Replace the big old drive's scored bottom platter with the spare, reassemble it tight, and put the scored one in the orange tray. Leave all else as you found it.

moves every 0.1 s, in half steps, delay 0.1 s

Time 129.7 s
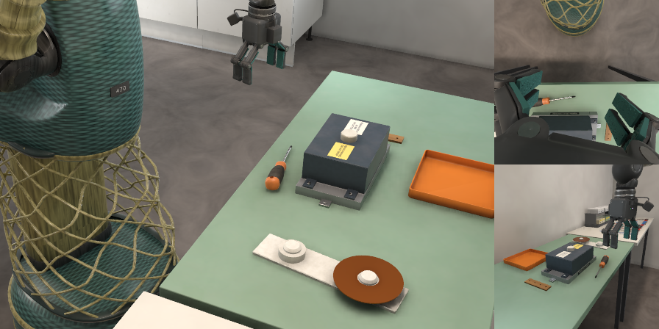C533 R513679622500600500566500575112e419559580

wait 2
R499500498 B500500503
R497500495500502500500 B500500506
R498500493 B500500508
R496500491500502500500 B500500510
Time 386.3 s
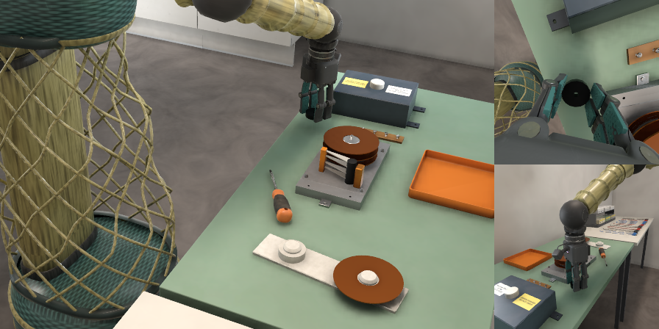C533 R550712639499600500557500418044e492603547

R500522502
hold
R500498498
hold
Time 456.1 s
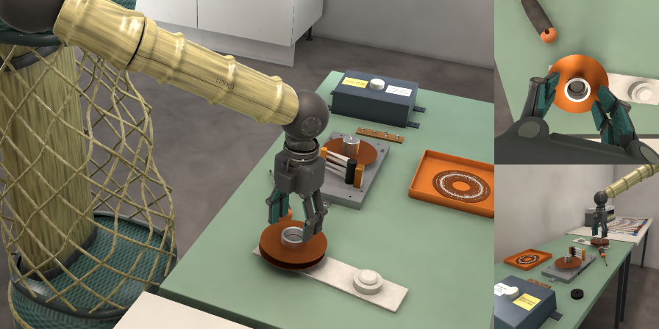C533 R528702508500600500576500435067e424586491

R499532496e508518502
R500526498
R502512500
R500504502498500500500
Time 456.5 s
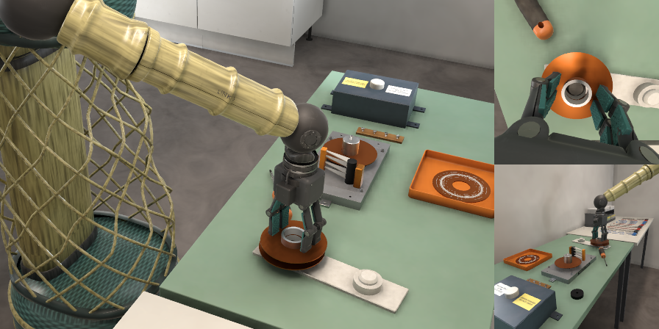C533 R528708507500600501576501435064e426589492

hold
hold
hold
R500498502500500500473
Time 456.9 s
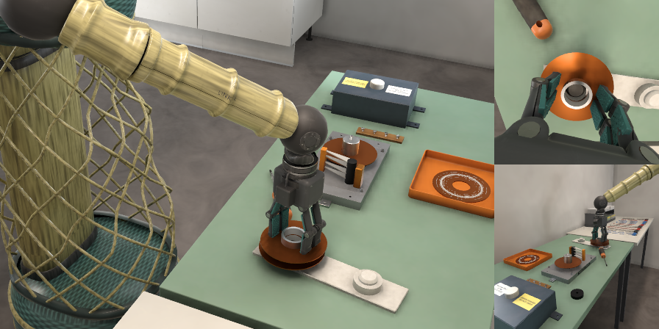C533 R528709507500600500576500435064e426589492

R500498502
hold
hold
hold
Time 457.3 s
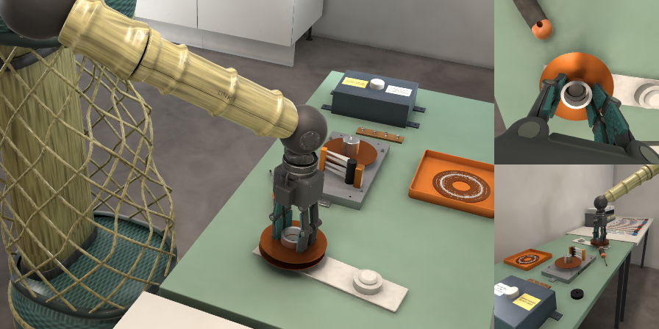C533 R528709507500600500576500435046e426589492

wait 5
R500500500
hold
hold
R500482502e492496498
R502464507e489490495
R514450533500498500500
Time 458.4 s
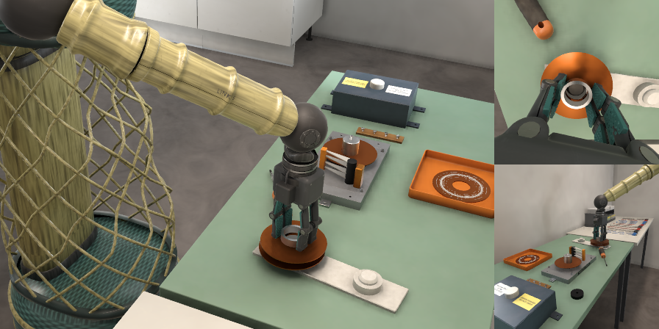C533 R528706507500600500576500435046e425589492

R528448561500494500500
R538452586500490500500e543476517
R545458598500488500500e548484521
R546464604500486502500e561484528
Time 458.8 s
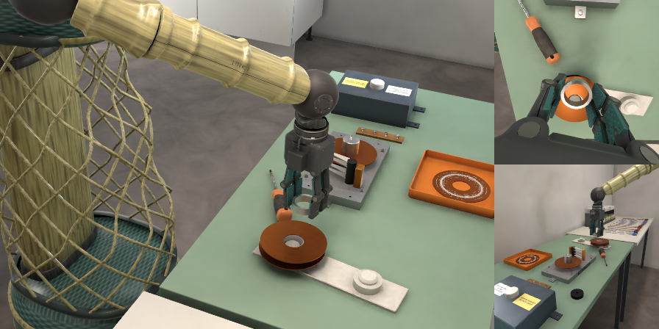C533 R535696522500600500579500439046e429584493

R546468604500486500500e562484530
R547474607500486500500e567488536
R549478607500486500500e567492538
R549484607500484500500e572498543
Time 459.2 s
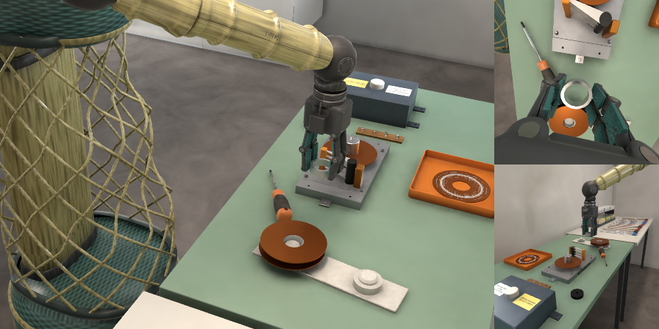C533 R545689544500600499585500448046e443581500

R547490609502484500500e573496547
R547498609502486500500e574504552
R549504609500486498500e573506556
R547514607500486498500e574516560
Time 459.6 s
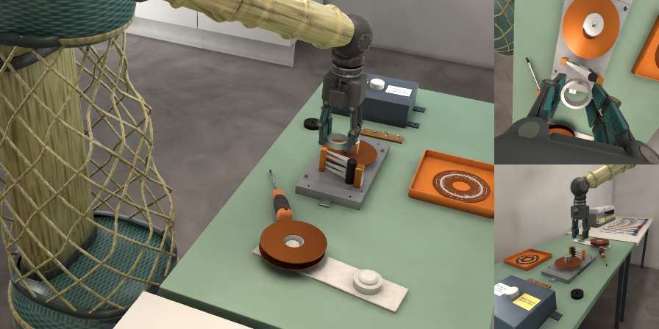C533 R556688568500600500591500458046e460580511

R546522603500486500500e573524564
R539534588500488500500e561526559
R534540570500490498500e547526549
R517540539e530528528
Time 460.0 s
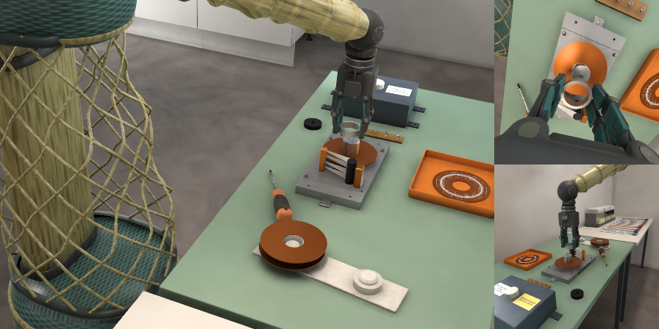C533 R566694588499600500594500467046e475585524

R505532512e512520511
R500518500e501512502
hold
hold
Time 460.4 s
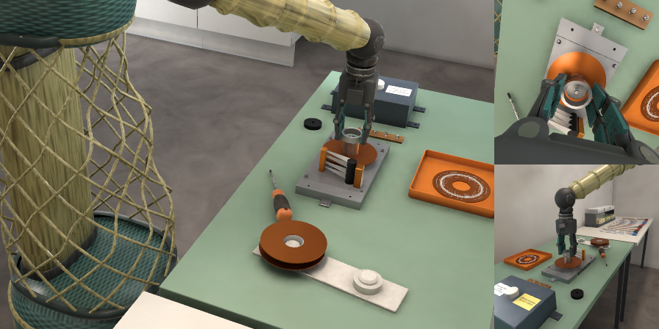C533 R567700592500600500595500468046e479589529

hold
R500502502
R500506502
R499508504
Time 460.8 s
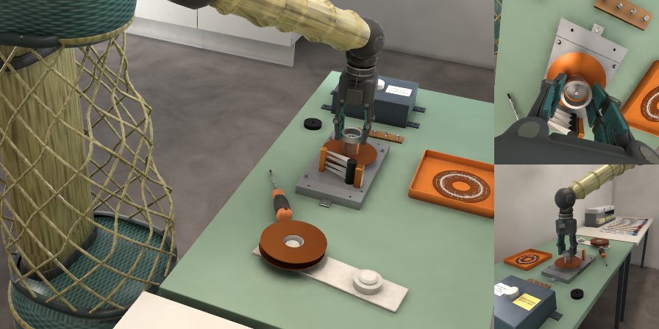C533 R567700592500600500595500468046e479589529

R500508502
R500510500
R500512500
R500512502
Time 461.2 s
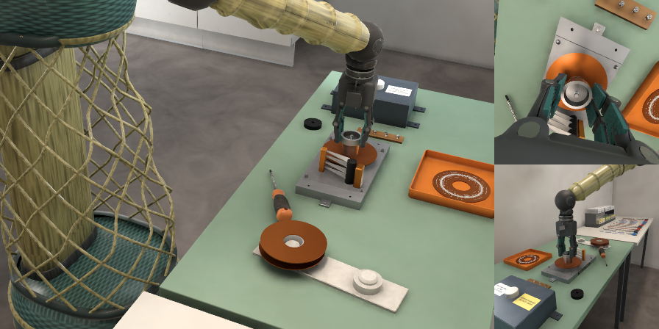C533 R567702592500600500595500468046e480590529

R500510502
R500510502
R500510502
R500510500
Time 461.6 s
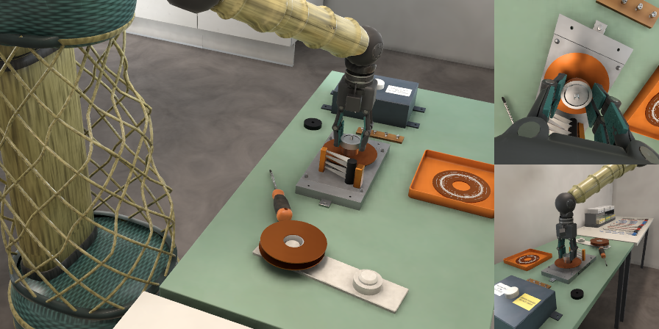C533 R567705592500600500595500468046e480591530

R500510500
R500510502e500514500
R500510502
R500510502
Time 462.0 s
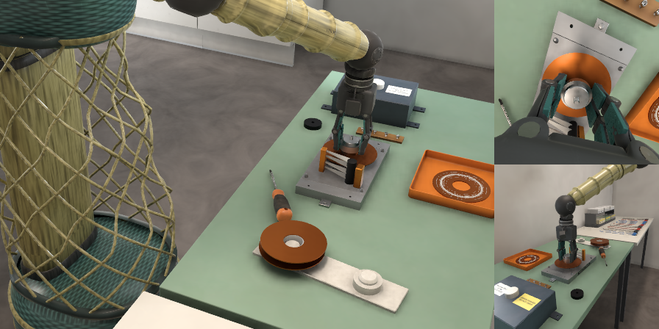C533 R567707592500600500595500468046e480593530

R500510502
R500510502
R500510502
R500508502
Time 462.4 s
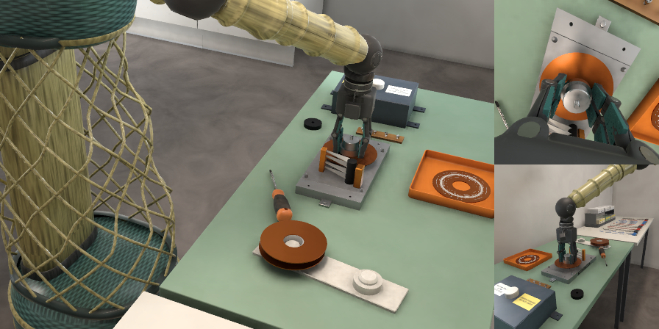C533 R567709592500600500595500468046e481595530

R500500500
hold
hold
hold
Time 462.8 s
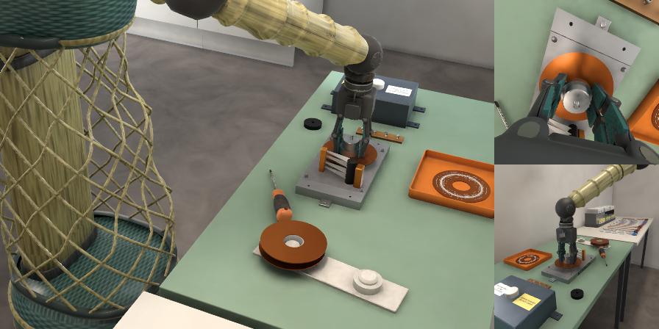C533 R567709592500600500595500468046e481595530

hold
hold
R500500502500500500517
hold
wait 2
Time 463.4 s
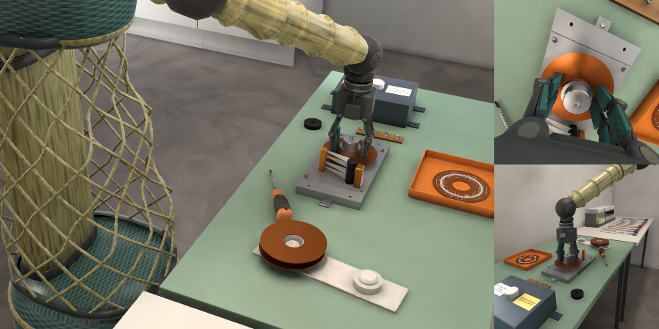C533 R567709592500600500595500468064e481595530

R500494500
R500474500
R497450495503496497489
R486430476516484487500e444474436
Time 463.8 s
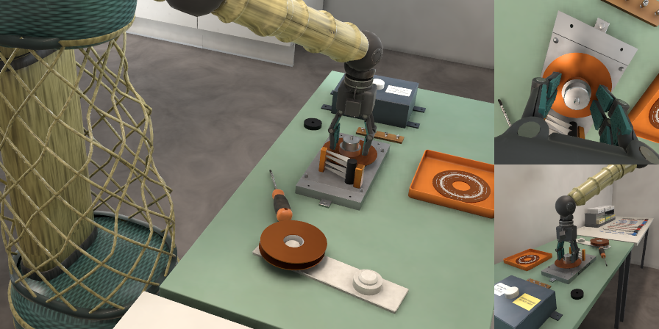C533 R567706592500600500595500469064e481593530

R473424452527474476482
R458436431534470465500
R451452426536472457494
R447468425536476456500
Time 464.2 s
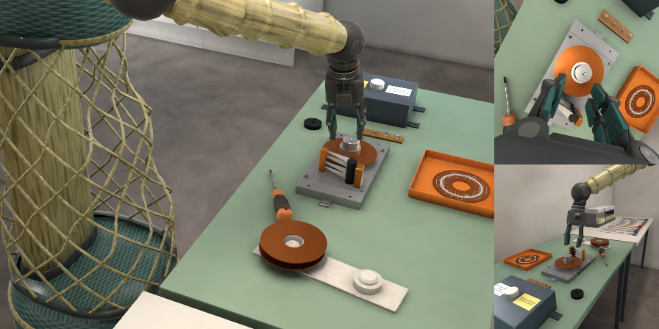C533 R560691581519596521598484485042e461588512

R443480426535482453493
R442492429532492455500
R441498431529500458494e390460455
R451502442521504464500e421446472
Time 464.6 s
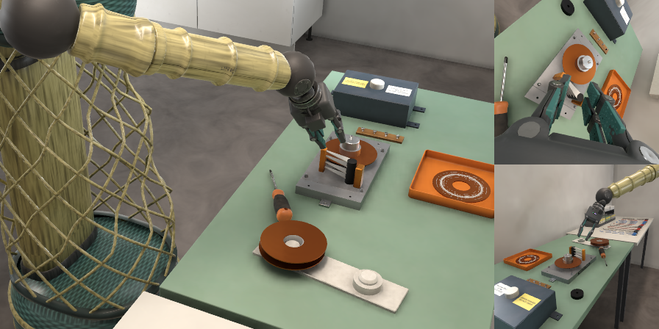C533 R548688566545577545589455488029e426597492

R461504449516510469500e417500477
R461514459514510477500e408554479
R466506463512510478495e409568485
R468512465509510482500e420562490
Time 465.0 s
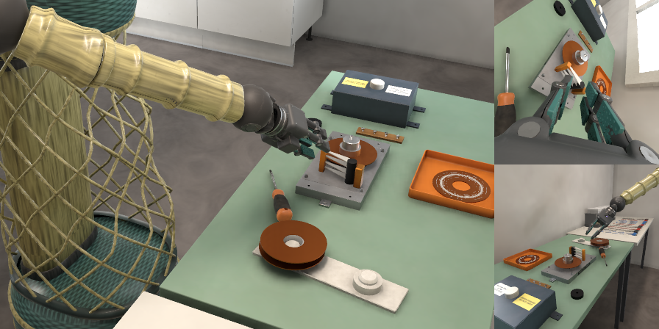C533 R539688556563560550576439477023e408594487

R476508471506512483500e436542494
R480510482505512487500
R481508485505512489500
R480508482505510489500
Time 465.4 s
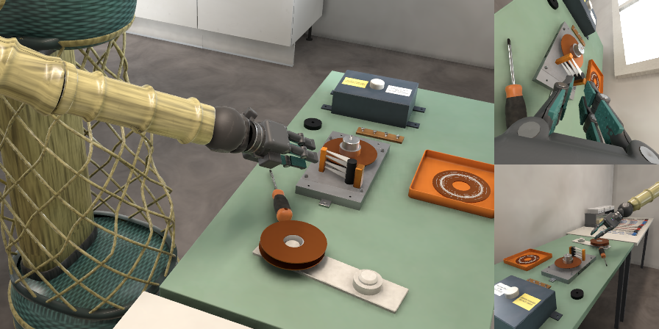C533 R534690550573550547567433468021e393605486

R479508478503512486494
R479510478503514488500
R482510483501516490500
R483510485501516490500
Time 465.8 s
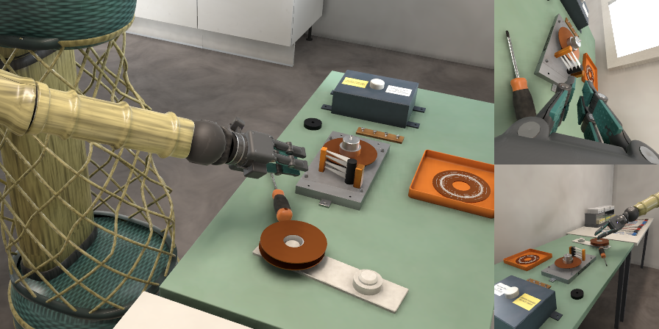C533 R529692545581542540557428460015e381615487

R481510485501516490500
R480512481501516490500
R476516473497524487497e449540514
R467526467492540483500e457534514
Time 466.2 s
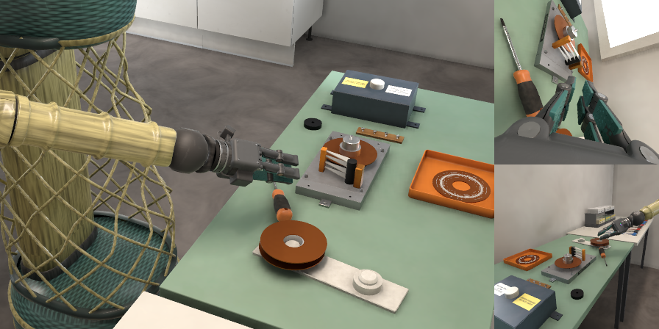C533 R525695541589536529546424454015e372623489

R465530466486550484500e474530512
R467530469481552487500e496528509
R474530471476552490500e514540512
R480530474471552493500
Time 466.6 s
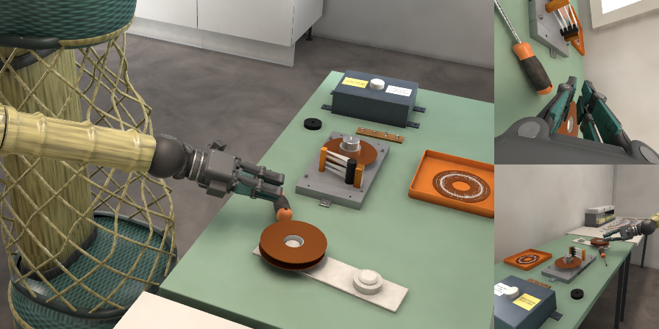C533 R518701533596527492521415452012e366629491

R481530479468552498500
R484528483463552501500
R487526486460550502500
R491524487458548504500e560582538
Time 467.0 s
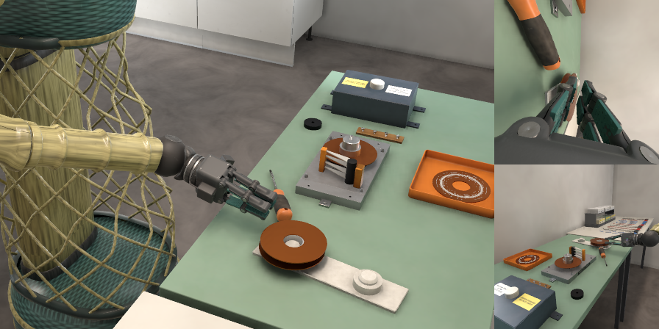C533 R513707528586519452504404471012e373641495

R492520490463542507500e555572537
R495514497472530505500e544552530
R500506500481518503500
R502502500
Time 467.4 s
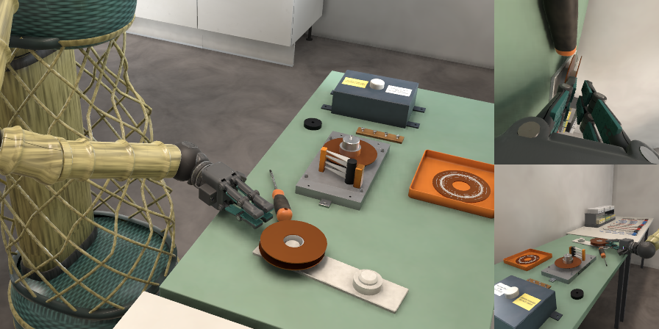C533 R512711526569507428504400494012e384655502

hold
hold
hold
R505504497
R510508492
